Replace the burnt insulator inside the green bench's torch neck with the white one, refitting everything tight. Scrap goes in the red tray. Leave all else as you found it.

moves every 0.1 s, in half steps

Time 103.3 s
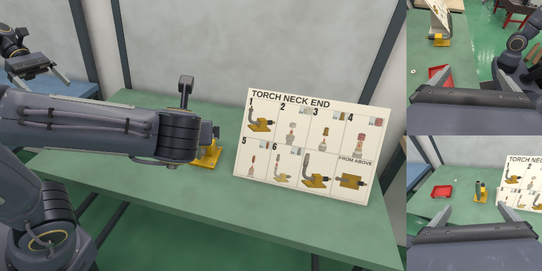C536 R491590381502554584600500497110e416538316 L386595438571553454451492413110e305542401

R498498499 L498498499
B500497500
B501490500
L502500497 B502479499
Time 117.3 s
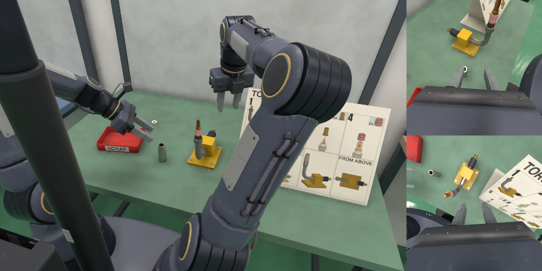C536 R517601424498598517595497530037e534539335 L460630430571570509512500401046e386540373

R433500503485492499500e449490539
R429510500485492497500e445492542
R422526497481492496500e438496547
R436542498483494497500e449502543
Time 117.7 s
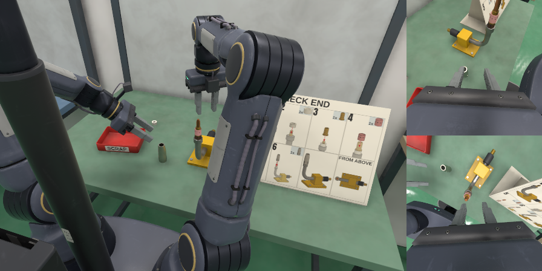C536 R501605424500600504593499536037e521538344 L460630430571570509512500401046e386539373

R459552498489496498500e466504533
R483552495496498499500
R495550495
R500540498
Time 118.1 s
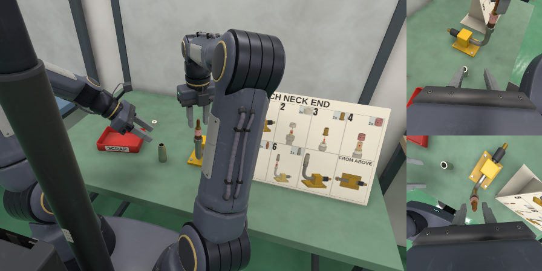C536 R497617424501600500593499537037e516538350 L460630430571569509512500401046e386539373

R502524498
R502512498
hold
hold
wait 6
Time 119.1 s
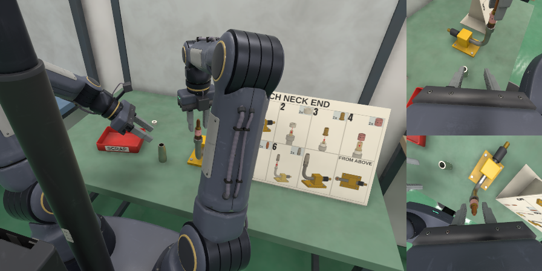C536 R497619424500600501593499537037e516539350 L460630430571569509512500401046e386539373

L502498498
R501498496
L502498498
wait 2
R500498498500500500485
R500498498500500500471
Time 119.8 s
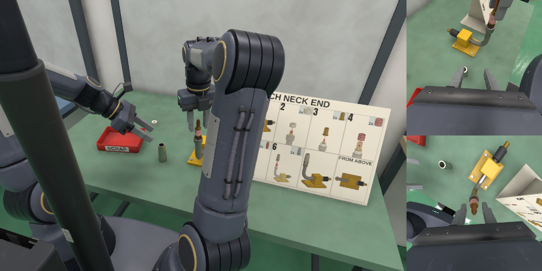C536 R498619424500600500593499537037e516539350 L460630430571569509512500401046e386539373

hold
R502498498
hold
hold
hold
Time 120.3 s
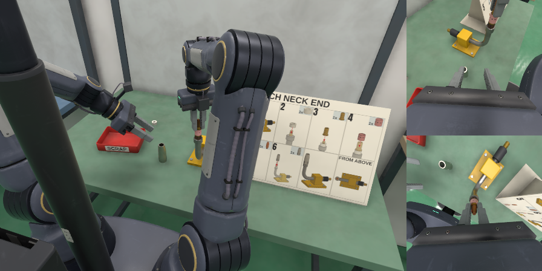C536 R497619424500600500593499537015e516539350 L460630430571569509512500401046e386539373

R502498498500454500500
R502498498500410500500
R500498498500394500500
R499498496500392500500
